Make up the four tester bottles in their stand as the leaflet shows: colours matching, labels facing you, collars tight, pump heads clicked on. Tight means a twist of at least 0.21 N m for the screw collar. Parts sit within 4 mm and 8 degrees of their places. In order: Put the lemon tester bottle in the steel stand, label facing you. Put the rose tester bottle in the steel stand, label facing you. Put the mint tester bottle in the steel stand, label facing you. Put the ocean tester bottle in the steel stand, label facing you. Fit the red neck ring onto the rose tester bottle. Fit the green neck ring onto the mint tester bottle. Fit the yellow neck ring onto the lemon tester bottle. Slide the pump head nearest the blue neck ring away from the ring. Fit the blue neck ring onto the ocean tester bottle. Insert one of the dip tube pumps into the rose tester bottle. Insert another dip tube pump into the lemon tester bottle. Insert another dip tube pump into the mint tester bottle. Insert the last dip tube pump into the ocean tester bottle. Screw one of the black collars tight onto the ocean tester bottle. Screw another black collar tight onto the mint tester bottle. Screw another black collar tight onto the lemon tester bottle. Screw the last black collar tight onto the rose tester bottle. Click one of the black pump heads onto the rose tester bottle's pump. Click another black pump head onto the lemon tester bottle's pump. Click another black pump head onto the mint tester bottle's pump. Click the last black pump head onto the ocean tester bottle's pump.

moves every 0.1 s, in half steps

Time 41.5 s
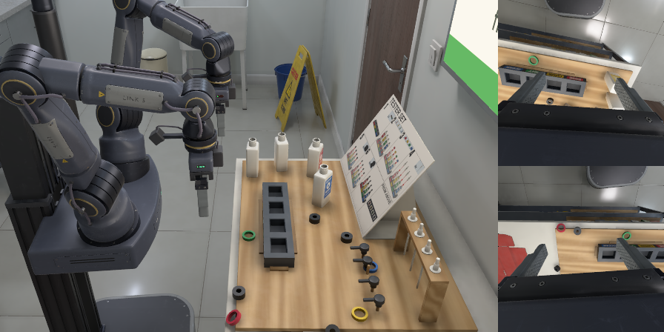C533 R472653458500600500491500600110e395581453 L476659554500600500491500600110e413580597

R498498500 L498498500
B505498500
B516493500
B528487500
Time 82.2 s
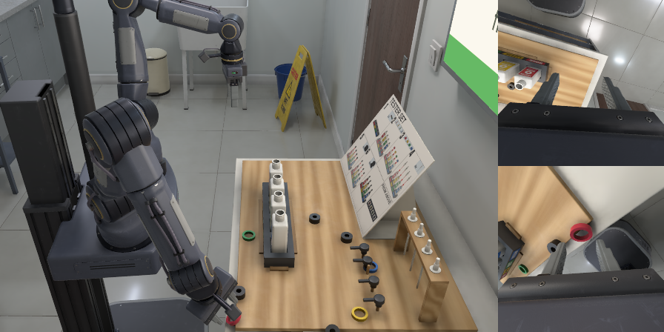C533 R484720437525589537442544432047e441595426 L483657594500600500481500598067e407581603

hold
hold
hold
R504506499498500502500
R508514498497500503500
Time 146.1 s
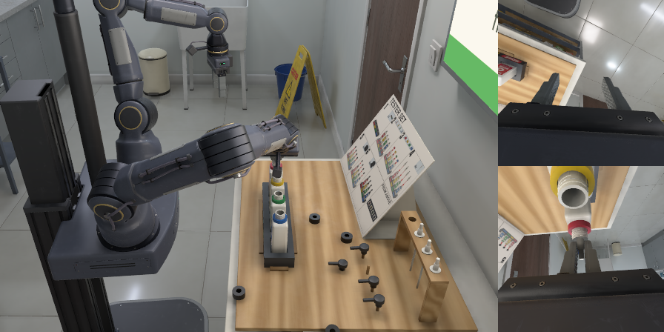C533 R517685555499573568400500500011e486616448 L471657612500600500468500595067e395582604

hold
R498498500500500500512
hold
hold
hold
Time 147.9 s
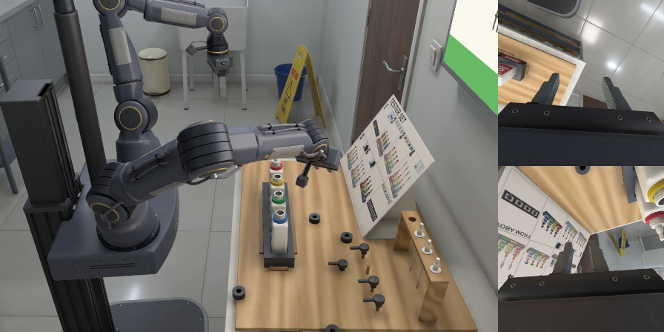C533 R551676524531573561411499546026e477610438 L471657612500600500468500595067e395582604

R583496419500534498500
R583496419500534498500
R582498417500534500500
R579498421500534500500
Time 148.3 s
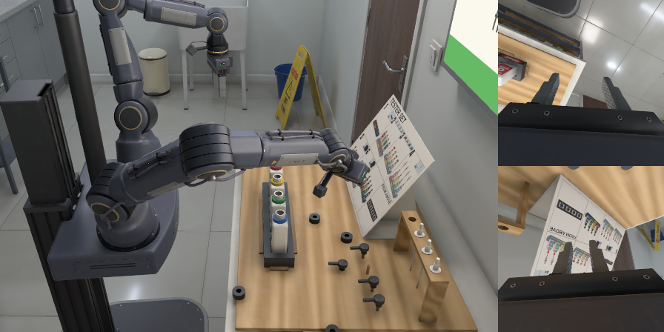C533 R569676506545573552425499566026e477611438 L471657612500600500468500595067e395582604

R581498419500534498500e516516509
R581496419500534498500e521520510
R579496419500534500500e526522515
R580496417498534500500e529526520
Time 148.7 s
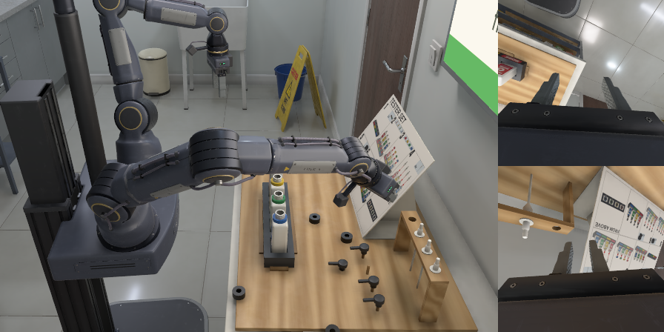C533 R586675490556573539443499582026e482615440 L471657612500600500468500595067e395583604

R579502419498534498500
R567514430500532498500
R553522443500526498500
R528524469500514500500
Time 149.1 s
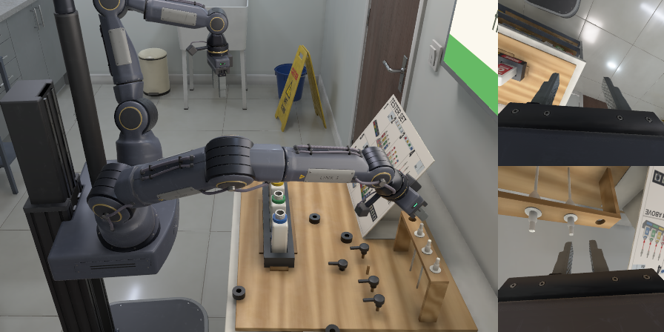C533 R601678475563573526463500593026e488622445 L471657612500600500468500595067e395583604

R510522488500506500500
R498512498
hold
hold
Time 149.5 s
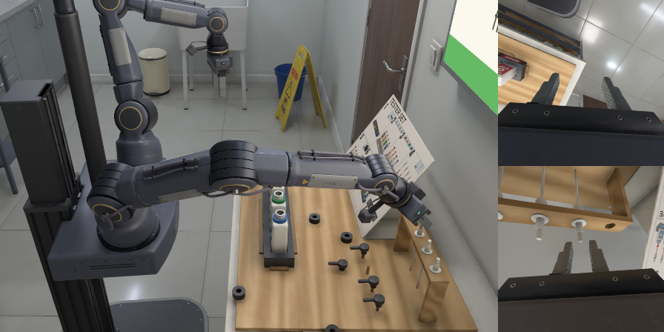C533 R603681473564573524465500594026e489624445 L471657612500600500468500595067e395583604

hold
hold
hold
R497498503
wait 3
R500506498
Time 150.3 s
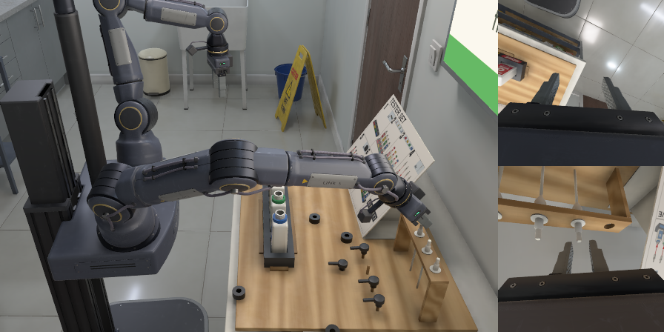C533 R602681474564573524465500594026e489624445 L471657612500600500468500595067e395583604

R500518498
R498530498
R498534498500500500475
R498526498
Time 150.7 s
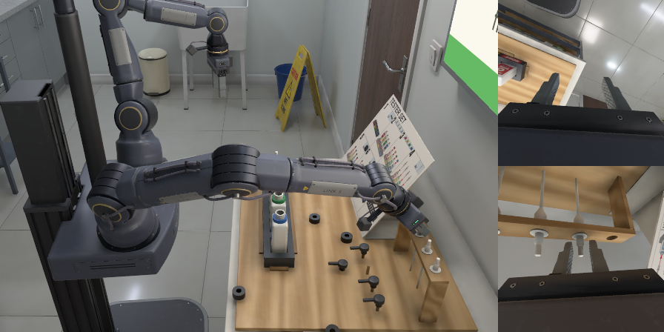C533 R603688473563573524465500594025e490626445 L471657612500600500468500595067e395583604

hold
R498500500
hold
hold
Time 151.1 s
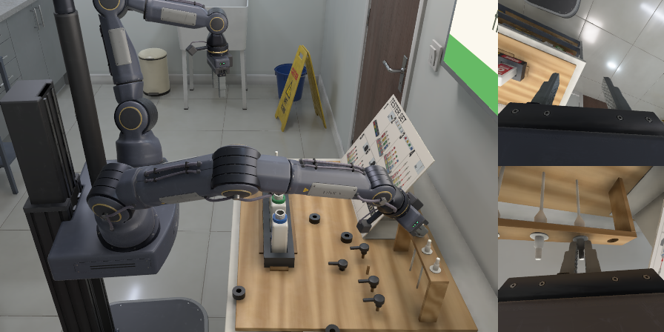C533 R603689473564573524465500594011e490627444 L471657612500600500468500595067e395583604

hold
hold
R498478500
R498454500
R498426500
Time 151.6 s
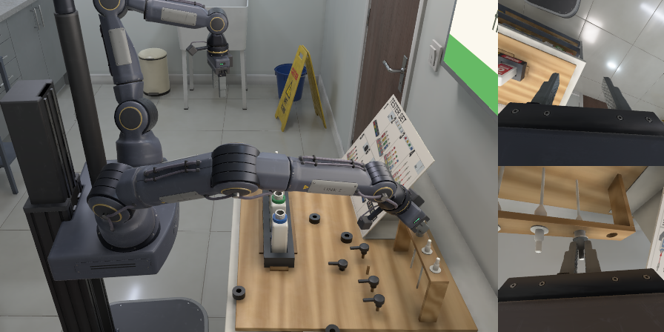C533 R603684473564573524465500594011e490625445 L471657612500600500468500595067e395583604

R496412501
R498404500
R498404500
R496406501
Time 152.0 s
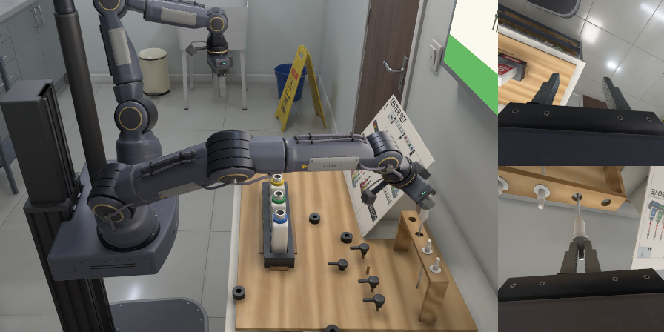C533 R603666473564573524465500594011e488619448 L471657612500600500468500595067e395583604

R489410506500496498500
R459434527500482498500
R427460553500470500500
R408482567500464500500
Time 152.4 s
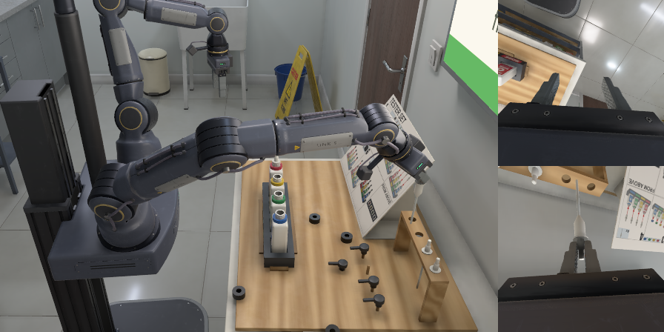C533 R595652479561573531455500589011e482612446 L471657612500600500468500595067e395583604

R401492573500462500500
R401500573500462502500
R401500573500462502500e461480470
R399502571500462502500
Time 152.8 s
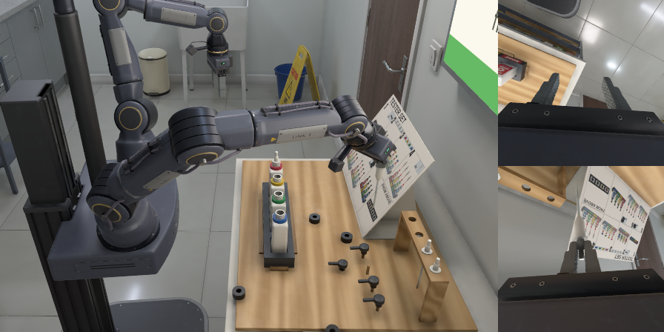C533 R575651494551573546433501574011e471604440 L471657612500600500468500595067e395583604

R399502571500462500500
R399500571500462500500
R397500573500462502500
R400500569500462502500
